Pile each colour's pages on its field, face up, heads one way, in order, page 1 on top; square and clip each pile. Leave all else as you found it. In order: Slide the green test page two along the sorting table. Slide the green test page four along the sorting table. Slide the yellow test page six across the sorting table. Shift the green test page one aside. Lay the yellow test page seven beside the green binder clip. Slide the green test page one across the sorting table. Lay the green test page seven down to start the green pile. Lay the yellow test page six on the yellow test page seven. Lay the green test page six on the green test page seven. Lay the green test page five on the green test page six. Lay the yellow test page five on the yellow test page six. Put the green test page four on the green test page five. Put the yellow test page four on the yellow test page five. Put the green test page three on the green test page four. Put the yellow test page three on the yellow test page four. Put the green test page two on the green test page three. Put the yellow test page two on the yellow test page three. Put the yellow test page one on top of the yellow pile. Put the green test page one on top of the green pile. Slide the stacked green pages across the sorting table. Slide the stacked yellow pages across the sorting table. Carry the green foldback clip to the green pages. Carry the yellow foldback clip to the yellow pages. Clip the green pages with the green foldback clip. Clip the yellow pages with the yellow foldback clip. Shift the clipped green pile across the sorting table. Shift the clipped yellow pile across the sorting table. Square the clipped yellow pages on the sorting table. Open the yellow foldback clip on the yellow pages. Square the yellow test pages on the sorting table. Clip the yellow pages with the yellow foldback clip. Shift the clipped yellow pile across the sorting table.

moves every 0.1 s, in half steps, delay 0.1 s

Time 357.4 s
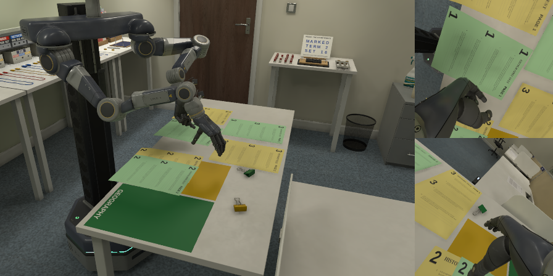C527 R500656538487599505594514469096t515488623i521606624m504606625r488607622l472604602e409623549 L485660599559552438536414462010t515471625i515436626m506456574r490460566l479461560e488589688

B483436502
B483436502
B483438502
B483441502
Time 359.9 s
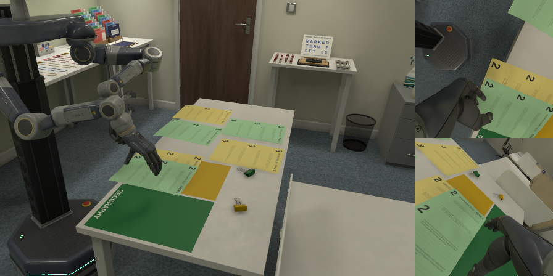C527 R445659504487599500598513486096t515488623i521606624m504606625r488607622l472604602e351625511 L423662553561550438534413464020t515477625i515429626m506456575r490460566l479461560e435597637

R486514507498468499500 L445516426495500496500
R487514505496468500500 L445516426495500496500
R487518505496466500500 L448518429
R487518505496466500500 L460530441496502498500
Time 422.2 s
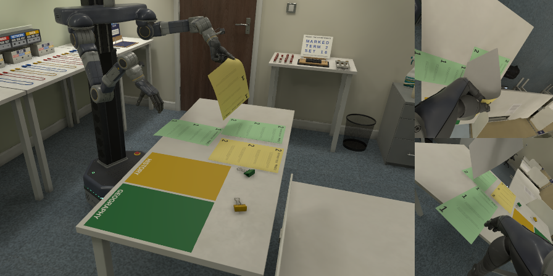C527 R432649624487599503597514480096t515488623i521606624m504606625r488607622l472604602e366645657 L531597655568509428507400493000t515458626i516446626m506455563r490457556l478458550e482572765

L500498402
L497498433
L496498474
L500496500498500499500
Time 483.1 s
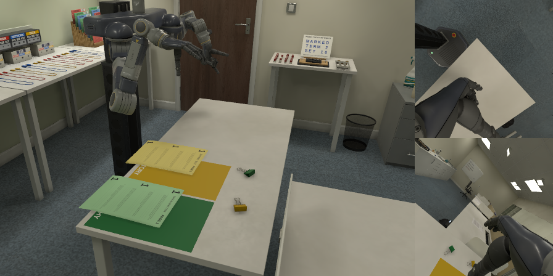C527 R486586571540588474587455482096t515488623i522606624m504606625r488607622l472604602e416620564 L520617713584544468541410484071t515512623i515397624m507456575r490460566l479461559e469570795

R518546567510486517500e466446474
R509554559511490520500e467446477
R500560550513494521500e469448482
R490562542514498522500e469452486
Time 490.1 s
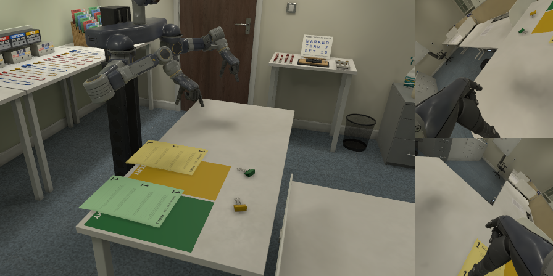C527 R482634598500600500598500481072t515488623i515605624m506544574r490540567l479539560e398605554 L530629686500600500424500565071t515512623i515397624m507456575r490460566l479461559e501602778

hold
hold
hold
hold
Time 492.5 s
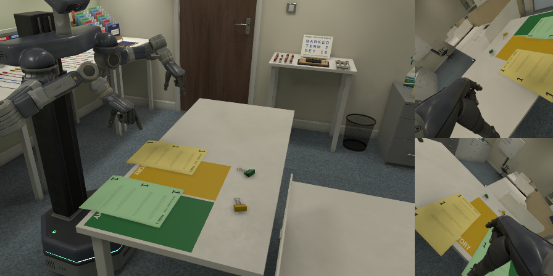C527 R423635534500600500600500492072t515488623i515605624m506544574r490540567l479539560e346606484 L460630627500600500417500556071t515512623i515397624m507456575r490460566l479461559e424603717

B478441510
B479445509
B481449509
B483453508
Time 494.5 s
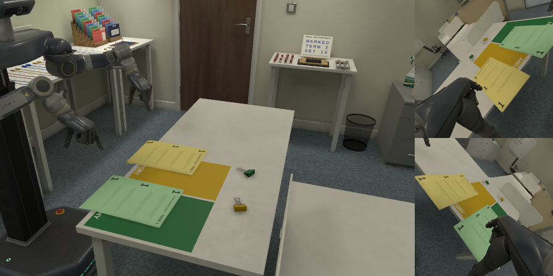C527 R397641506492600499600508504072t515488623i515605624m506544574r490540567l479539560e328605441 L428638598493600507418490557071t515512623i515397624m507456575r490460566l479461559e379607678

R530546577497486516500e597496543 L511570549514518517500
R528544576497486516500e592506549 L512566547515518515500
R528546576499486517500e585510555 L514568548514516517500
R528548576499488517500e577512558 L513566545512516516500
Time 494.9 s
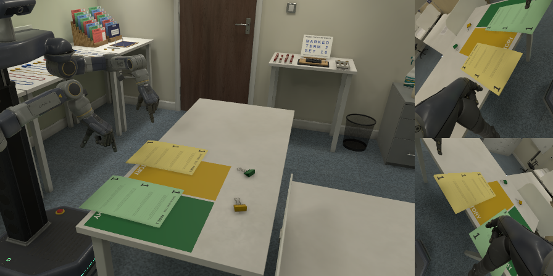C527 R404651523478598495597522514072t515488623i515605624m506544574r490540567l479539560e350605450 L430654609481596519429473565070t515512623i515399625m507456575r490460566l479461559e376611678

R530546577499488517500e571516562 L506540527508510508500
R527542569498488514500e560516562 L499510508
R514526541499492508500
L496496498500500500500
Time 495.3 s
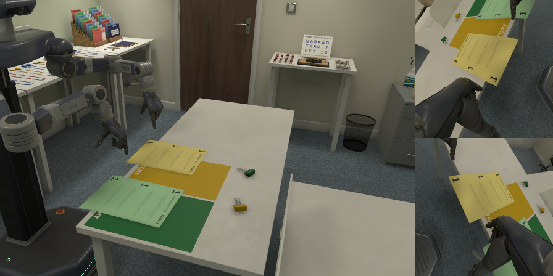C527 R410661539467594491591534522072t515488623i515605624m506544574r490540567l479539560e366608464 L432661615477594524435466568070t515512623i515399625m507456575r490460566l479461559e377613678

hold
R497498497
hold
L500498500
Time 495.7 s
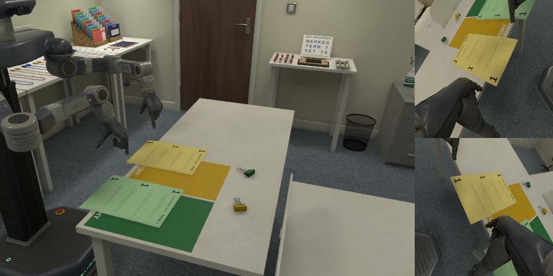C527 R410661539467594491591534523072t515488623i515605624m506544574r490540567l479539560e368608466 L432661614476594524435466568070t515512623i515399625m507456575r490460566l479461559e377613678

hold
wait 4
R497498497 L497498497
hold
hold
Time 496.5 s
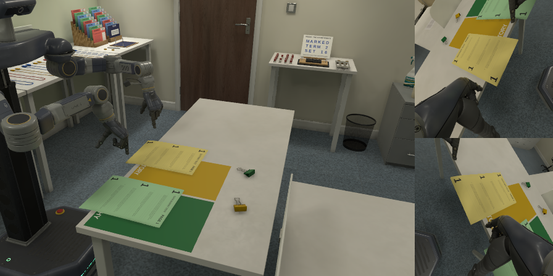C527 R410661539467594491591534523072t515488623i515605624m506544574r490540567l479539560e367608466 L432661614476594524435466568070t515512623i515399625m507456575r490460566l479461559e377613678

hold
R499532502 L499532497
R499564502 L500564496
R499574502e495536502 L501574494502500501500
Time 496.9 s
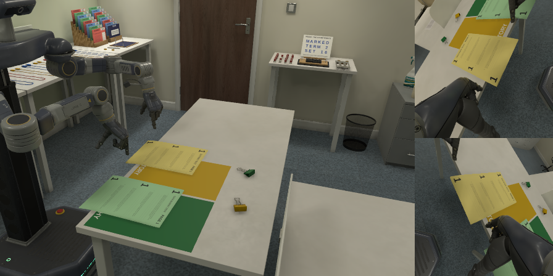C527 R410664539467594491591534523072t515488623i515605624m506544574r490540567l479539560e367610466 L432664614476594524435466568070t515512623i515399625m507456575r490460566l479461559e377615678

R499568502e498528505 L501568494
R500544509 L496544489
R502518514503500499500 L494518484
R502504516 L493504482
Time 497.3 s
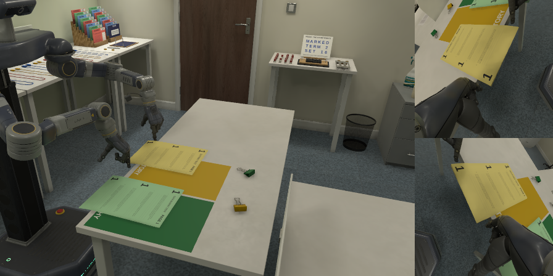C527 R410678540467594491591534523072t515488623i515605624m506544574r490540567l479539560e367616468 L432678613476594525435465568070t515512623i515399625m507456575r490460566l479461559e377622676

R502500514 L493500482
R500498509
R499498502
hold
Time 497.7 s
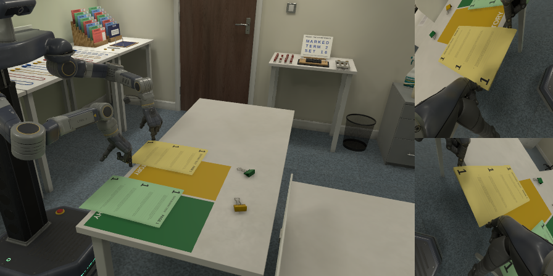C527 R411679543467594492591534523072t515488623i515605624m506544574r490540567l479539560e369617470 L431679609476594525435465567070t515512623i515399625m507456575r490460566l479461559e378623675

R497498497 L497498501
R488500488 L496498514
R476500481 L489500526e477496516
R450502495 L459502528e458498525
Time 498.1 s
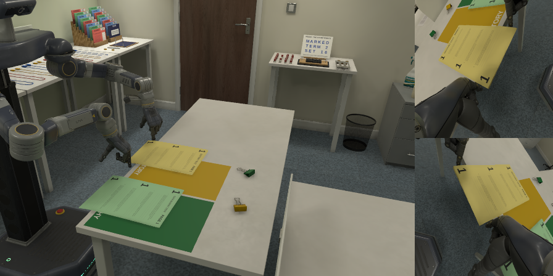C527 R409679542467594492591534523072t515488623i515605624m506544574r490540567l479539560e368618469 L431679612476594525435465568070t515512623i515399625m507456575r490460566l479461559e377623675

R427504516 L430502524e441504531
R427504537 L418502507e443508525
R436502550 L417502490e456508516
R446502563 L420500473e470508509
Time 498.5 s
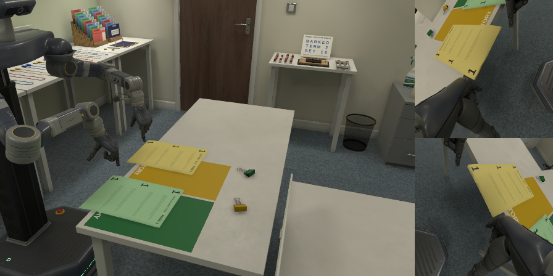C527 R395680547467594492591534523072t515488623i515605624m506544574r490540567l479539560e366619467 L416680615476594525435466568070t515512623i515399625m507456575r490460566l479461559e365623681

R463500564 L432500466e486510502
R507500534 L486500468500500500500e522506490
R554498496 L547498473e556504477
R586498473 L585498470e578498467
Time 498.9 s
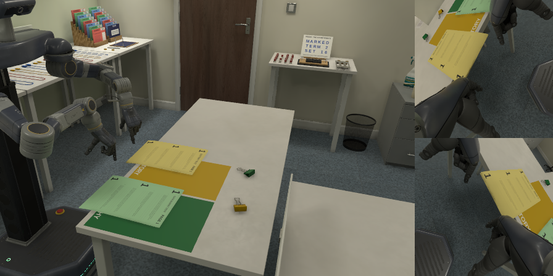C527 R393680557467594492591534523072t515488623i515605624m506544574r490540567l479539560e372621476 L409680608477594525435466568070t515512623i515399625m507456575r490460566l479461559e363625681

R591500468 L590500470e576496461
R557498479 L556498481
R513496495 L512496497
R477492507 L477490507
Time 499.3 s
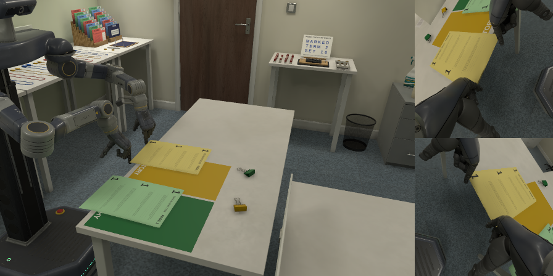C527 R408680552466594492591535523072t515488623i515605624m506544574r490540567l479539560e372619476 L424680604476594525435465567070t515512623i515399625m507456575r490460566l479461559e377624674

R460482511 L462482512
R466458507 L470458509
R482434501e508462497 L484434502
R491426490 L491426490e522460501
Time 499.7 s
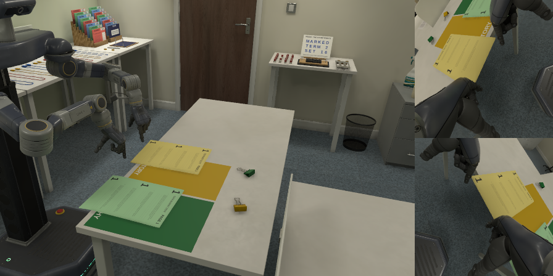C527 R402673554467594492591534523072t515488623i515605624m506544574r490540567l479539560e372618475 L418673606477594525435466568070t515512623i515399625m507456575r490460566l479461559e373623677

R493432475 L494432473e535462491
R490456443 L492456444e554476471
R485484415 L489482416e573486449
R483498401 L487496400
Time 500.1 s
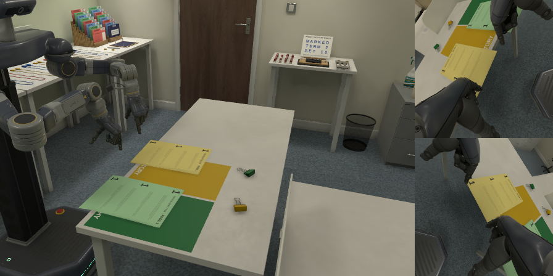C527 R401661545467594492591534523072t515488623i515605624m506544574r490540567l479539560e370610469 L417662597476594525435466568070t515512623i515399625m507456575r490460566l479461559e381616675

R482500398 L488498398
R481498400 L487500400
R483498401e418500442 L485500401e563492412
R483500401e415496449 L485500401e556490413
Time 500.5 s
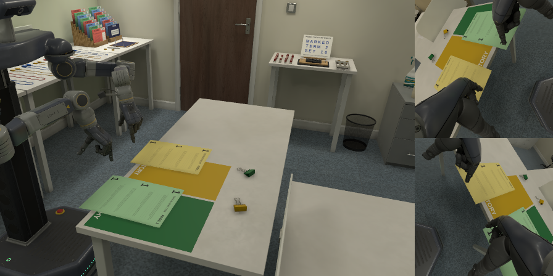C527 R397661522467594493591534523072t515488623i515605624m506544574r490540567l479539560e353612453 L415661574476594525435465567070t515512623i515399625m507456575r490460566l479461559e397615659

R483500401e414500458 L486498402e548492405
R483500401e414504466 L487498400e541498402
R483498401e417502474 L489498401e533494401
R483498401e421502480 L488500403e524492401
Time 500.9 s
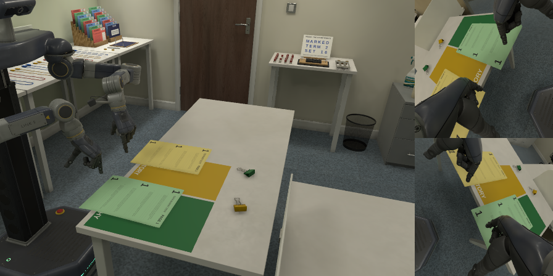C527 R394661500467594493591534523072t515488623i515605624m506544574r490540567l479539560e333612443 L412661552476594525435465567070t515512623i515399625m507456575r490460566l479461559e409613638

R483498401e427502487 L487500411e516494409
R482500402e432504492 L491500446
R484498403498500499500e441502496 L497498483
R484498403e448500499
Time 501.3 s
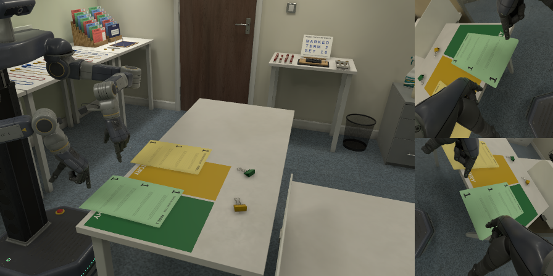C527 R390662477467594493591534523072t515488623i515605624m506544574r490540567l479539560e316613440 L410661536476594526435465567070t515512623i515399625m507456575r490460566l479461559e413612620

R485498410e461500500
R491498446
R497498483
hold
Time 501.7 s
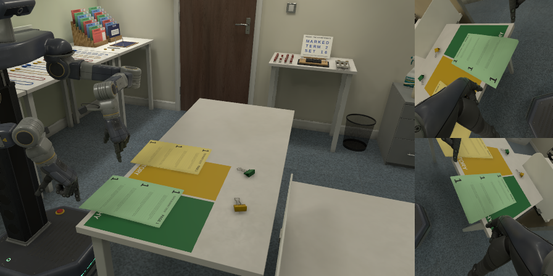C527 R388661461467594493591534523072t515488623i515605624m506544574r490540567l479539560e306613440 L410661536476594525435465567070t515512623i515399625m507456575r490460566l479461559e413612620

hold
hold
hold
hold
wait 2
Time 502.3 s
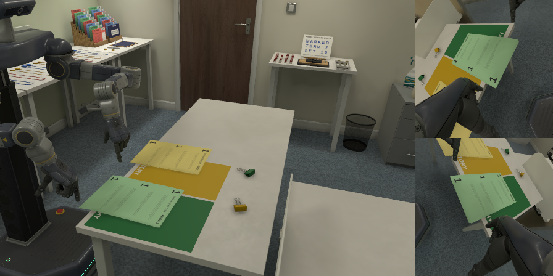C527 R388661461467594492591534523072t515488623i515605624m506544574r490540567l479539560e306613440 L410661536476594525435465568070t515512623i515399625m507456575r490460566l479461559e413612620

R499498506 L499500506
hold
R500498504
hold
hold
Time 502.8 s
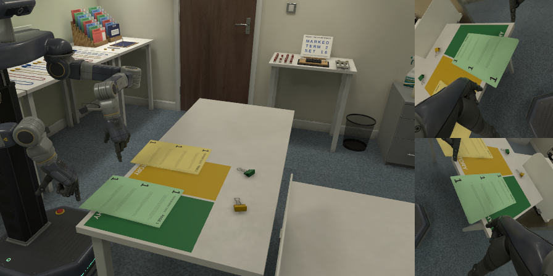C527 R388661462467594492591534523072t515488623i515605624m506544574r490540567l479539560e307613439 L410661537476594525435465568070t515512623i515399625m507456575r490460566l479461559e413612620

R498532504 L499532502
R498564505 L502564501
R498574505e499532508 L502574501
R497566507 L501566498
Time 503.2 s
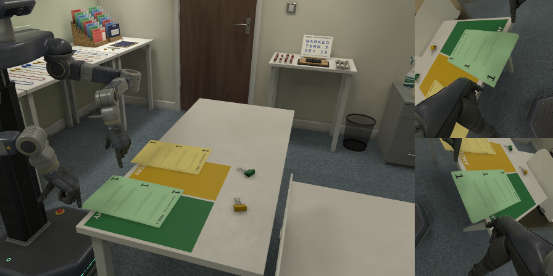C527 R388671462467594492591534523072t515488623i515605624m506544574r490540567l479539560e306617440 L411671537476594525435465568070t515512623i515399625m507456575r490460566l479461559e412616621

R499542513 L498544495
R502518516 L494520489
R503504519 L493504486e502496486
R505500519 L493500486
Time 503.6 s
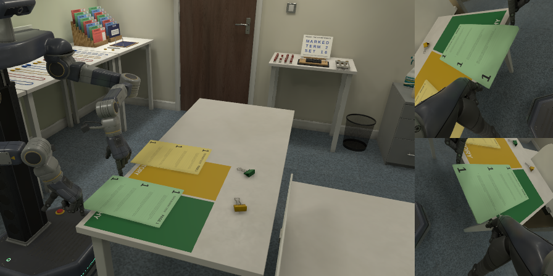C527 R388679465467594492591534523072t515488623i515605624m506544574r490540567l479539560e306621442 L410679534476594525435465568070t515512623i515399625m507456575r490460566l479461559e410621619

L495498491
R499498506
Li500495498
R497498501 L498498504i500494498
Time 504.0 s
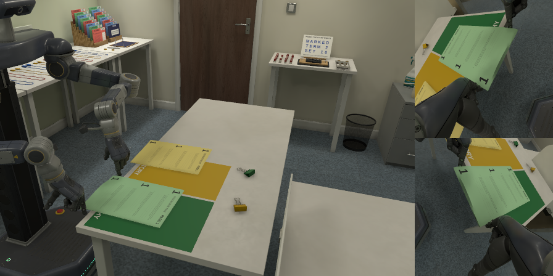C527 R389679467467594492591534523072t515488623i515605624m506544574r490540567l479539560e307622442 L410679533476594525435465567070t515512623i515399625m507456575r490460566l479461559e411620617

R489498491i500501500 L497498516i500493498
R477498483 L491500531
R451500498 L461502533i500499500
R428502520e437502509 L431504527e496508518
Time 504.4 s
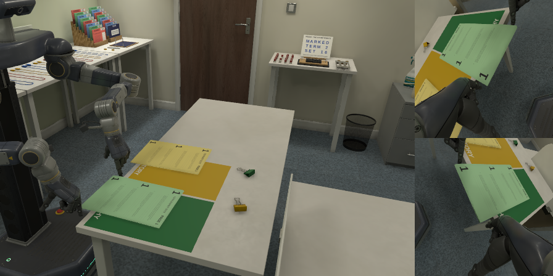C527 R385679464467594492591534523072t515488623i515605624m506544574r490540567l479539560e304622442 L408679537476594525435466567073t515512623i515393623m507456575r490460566l479461559e411621620

R428502540 L419502510e499506493
R439502554 L418502492e500510471
R449502567499500502500 L418502477500500500500e498510449
R464500567 L430500469e497508442
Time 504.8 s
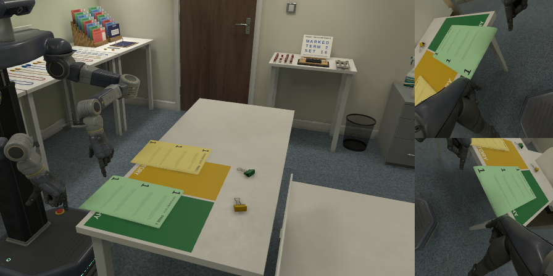C527 R370680474467594492591534523072t515488623i515605624m506544574r490540567l479539560e291623444 L390680537476594525435466568071t515512623i515396624m507456575r490460566l479461559e410623619

R509498535 L487498470e499500462
R554498497 L549500474e502494490
R585500476 L586500474e504490502
R593500473 L592498475e503488497
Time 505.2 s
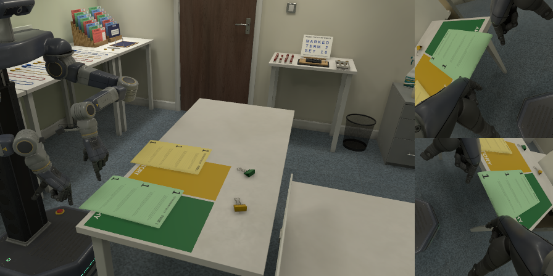C527 R375680479466594492591535523072t515488623i515604624m506544574r490540567l479539560e296624444 L392680530476594525435466567071t515512623i515396624m507456575r490460566l479461559e410623611

R557498484 L557498484
R512496497 L514496498
R477490507 L479490508
R461482513 L463482514
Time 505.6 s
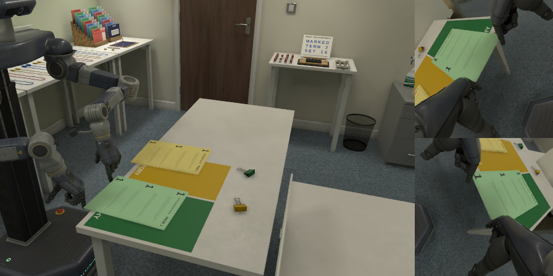C527 R385680476466594492591535523072t515488623i515604624m506544574r490540567l479539560e307624442 L402680527476594525435465568071t515512623i515396624m507456575r490460566l479461559e410621611

R469456510 L471458511
R486430507 L486434507e509468500
R500416509501502498500 L497424512e510458502
R510410513501504494500 L507424523499498497500
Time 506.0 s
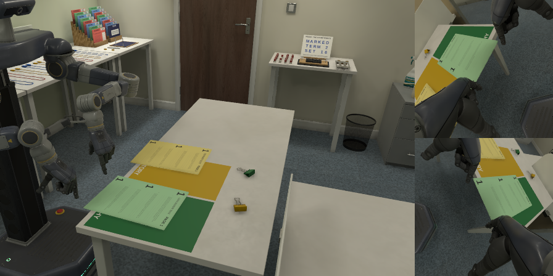C527 R380668477467594492591534522072t515488623i515604624m506544574r490540567l479539560e303620441 L396669529477594525435466568071t515512623i515396624m507456575r490460566l479461559e411618611

R525412522502508486500e522464490 L522438549494496493500
R537414534504512476500 L533454574491494491500
R544416539505512474500 L539460585491492491500
R547418538505512474500 L541462586491492490500e482492599
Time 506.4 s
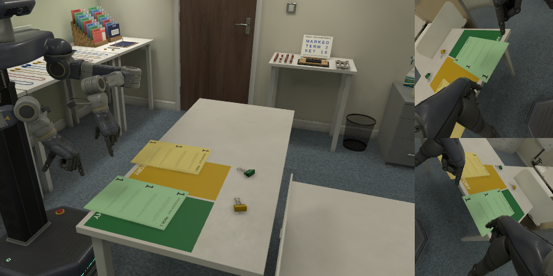C527 R387649483480598496597520516072t515488623i515604624m506544574r490540567l479539560e307613439 L402656541481596519430473567071t515512623i515396624m507456575r490460566l479461559e412613622

R546418535504514471500 L539464585491494490500e474486602
R539424535503514473500 L539464585491494490500
R523454523503508484500 L538464587491492490500
R508484508 L538464587490492489500
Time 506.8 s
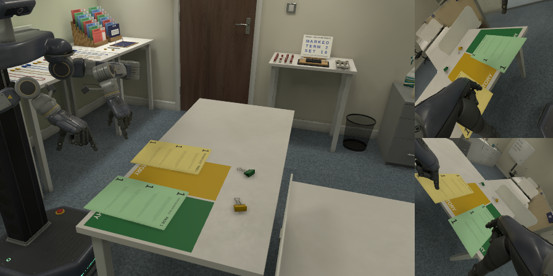C527 R397632490499600500600501507072t515488623i515604624m506544574r490540567l479539560e315608439 L412648560488599511425484564071t515512623i515396624m507456575r490460566l479461559e406611645

L539464585490494489500e439506589
L540464583491494490500e437504579
L540464583492492488500e434510569
L537466580491492490500e436514557
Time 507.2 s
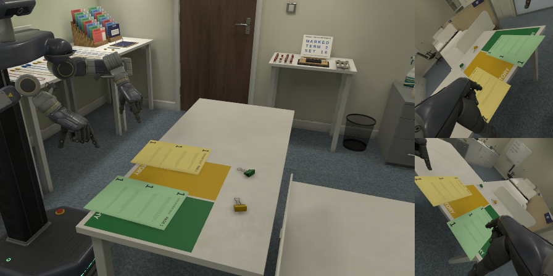C527 R398632491500600500600500507072t515488623i515604624m506544574r490540567l479539560e316607439 L421640578496600503421495561071t515512623i515396624m507456575r490460566l479461559e393613665

L522480549
L506494516
L498500499501500498500
hold
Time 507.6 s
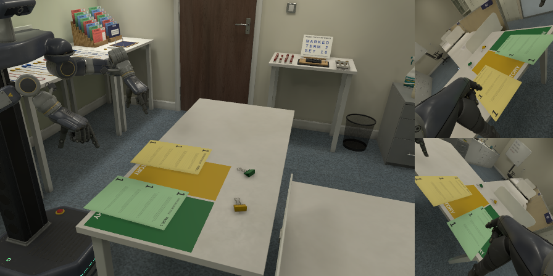C527 R398632491500600500600500507072t515488623i515604624m506544574r490540567l479539560e316607439 L425637587500600500419500559071t515512623i515396624m507456575r490460566l479461559e384615673

hold
L497498501
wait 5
R498500499 L498500499
hold
hold
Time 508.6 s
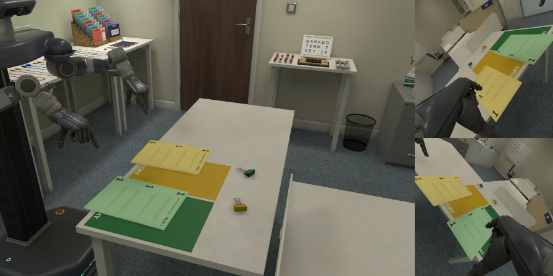C527 R398632490500600500600500507072t515488623i515604624m506544574r490540567l479539560e316607439 L425637587500600500419500559071t515512623i515396624m507456575r490460566l479461559e384615673

hold
B501501497
B504505490
B509510479
B514515467
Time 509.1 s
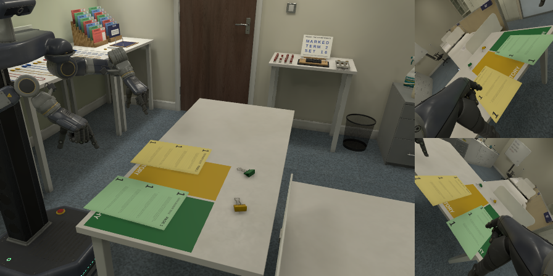C527 R397632490500600500600500506072t515488623i515604624m506544574r490540567l479539560e315607439 L426637585501600500420500560071t515512623i515396624m507456575r490460566l479461559e386615672

R501500503 B519519457
B523523448
B527527440
B529529434
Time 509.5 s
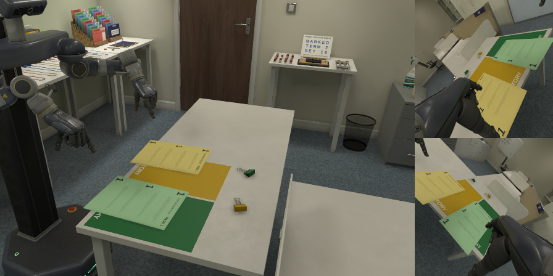C527 R397632484500600500600500493072t515488623i515604624m506544574r490540567l479539560e309607445 L438637575500600500428500569071t515512623i515396624m507456575r490460566l479461559e409615666

B531531429
B533532426
B534532424
B534532424
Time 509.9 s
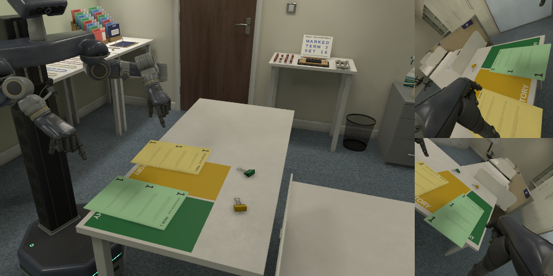C527 R393632475500600500596500471072t515488623i515604624m506544574r490540567l479539560e299607455 L453637555500600500445500583071t515512623i515396624m507456575r490460566l479461559e445615650

B533532425
B532531429
B529528434
B526526441
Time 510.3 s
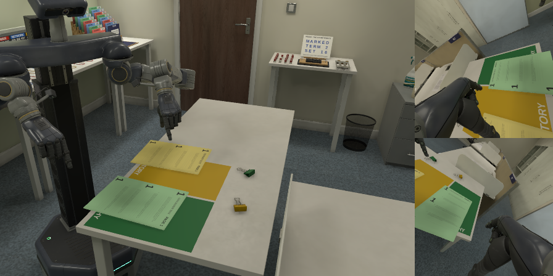C527 R388632466500600500587500450072t515488623i515604624m506544574r490540567l479539560e291607469 L465637530500600500465500594071t515512623i515396624m507456575r490460566l479461559e478615625

B522523449
B518519458
B514514468
B509509479
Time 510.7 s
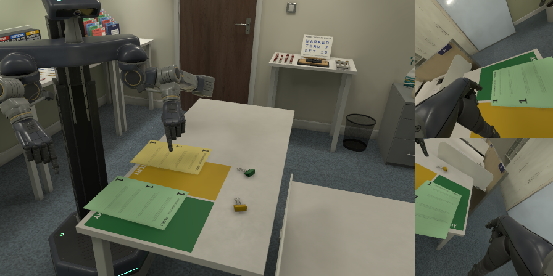C527 R383632461500600500577500437072t515488623i515604624m506544574r490540567l479539560e288607479 L469637512500600500481500598071t515512623i515396624m507456575r490460566l479461559e497615603

B504504490
hold
hold
hold
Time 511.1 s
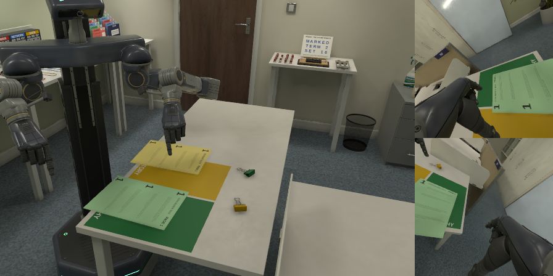C527 R381632459500600500575500434072t515488623i515604624m506544574r490540567l479539560e287607482 L469637507500600500485500599071t515512623i515396624m507456575r490460566l479461559e502615597

L500500500
hold
hold
hold
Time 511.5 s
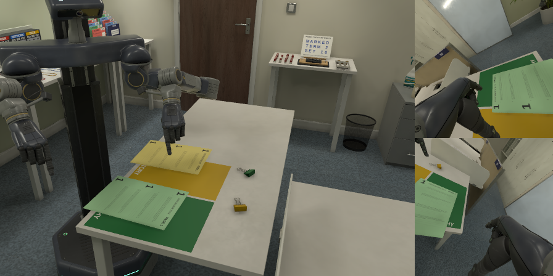C527 R381632459500600500575500434072t515488623i515604624m506544574r490540567l479539560e287607481 L469637507500600500485500599071t515512623i515396624m507456575r490460566l479461559e501615597

R503496503509506489500t501502501i500498501 L536510514500512500500t500499501i500502501
R509492504519512478500t501510501i500490501 L574522526500524500500t500490501i500510501
R514490504521514472500t500511501i500488501 L589526531500528500500t500488501i500512501
R514492504521514472500t500513500i500487500 L587524530500528500500t500486501i500512500e480530546
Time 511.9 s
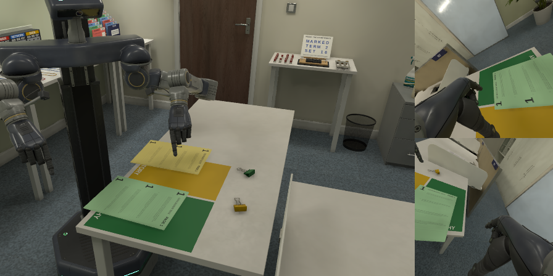C527 R382631460509599507572499430067t515491624i515601625m506544574r490540567l479539560e287611483 L477639510500600500494500600068t515511623i515400625m507456575r490460566l479461559e499619604

R512494503520514474500t500512500i500488500 L586524529500528500500i500511500e484522532
R512494503520514474500t500513500i500488500 L586524529500528500500i500505500e488516521
R511494505520514474500t500514500i500488500 L586524529500528500500t500497498i500505500e493510510
R511492505521514472500t500512500i500488500 L586524529501528498500t500499500i500504500m500500499e498506499
